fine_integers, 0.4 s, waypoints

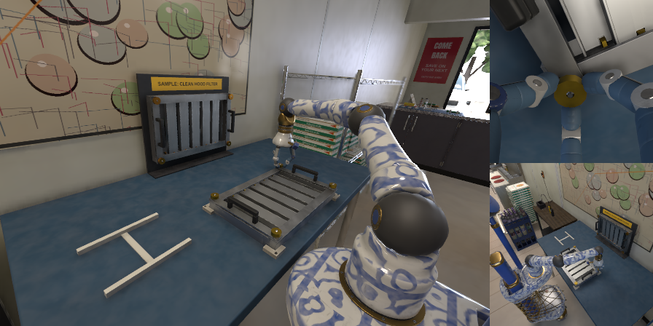R 546 -350 920, 0 0 -100, 82 57 0, 22, tips 0 -20 146, 17 9 146, -16 9 146. Base. Camera 73 455 1301, 59 -70 -39, -74 -66 7
54558,-34965,92026,-14543,-27846,-70,2203,0,-2019,14602,1664,896,14577,-1559,890,14554,0,0,0

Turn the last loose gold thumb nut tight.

54609,-34907,92086,-25040,-18930,-41,685,0,-1363,14346,767,406,14116,-815,427,14176,0,-3,-1
